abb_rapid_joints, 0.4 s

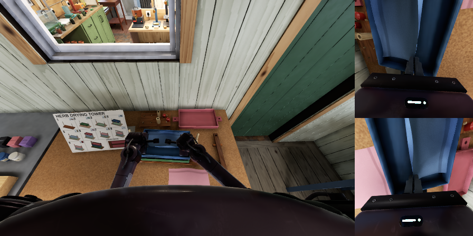R joints 1 14 -43 100 1 -81 137, 405 -34 134, 26 -1 -97, 97 -5 26, 2. L joints -16 2 -7 108 7 -76 88, 417 198 134, 26 -1 -97, -96 5 -26, 2. Torso joints 941. Base. Head 0 54. Camera 125 8 843, 58 0 -81, 0 -100 0
T_ROB_R: MoveAbsJ [0.8,14.0,-43.3,100.2,0.6,-80.8,137.4], vmax, fine, tool0;
T_ROB_R: g_MoveTo 2.1;
T_ROB_L: MoveAbsJ [-16.5,2.4,-7.4,107.9,6.5,-76.2,88.2], vmax, fine, tool0;
T_ROB_L: g_MoveTo 2.3;
Set_torso [941.5];
Set_base [0.0,0.0,0.0];
Set_head [-0.1,54.5];

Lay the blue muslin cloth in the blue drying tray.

T_ROB_R: MoveAbsJ [0.6,17.0,-46.0,101.3,-4.1,-79.4,145.4], vmax, fine, tool0;
T_ROB_R: g_MoveTo 4.3;
T_ROB_L: MoveAbsJ [-20.1,2.5,-7.2,109.1,6.4,-73.9,88.1], vmax, fine, tool0;
T_ROB_L: g_MoveTo 5.4;
Set_base [-0.2,0.0,0.0];
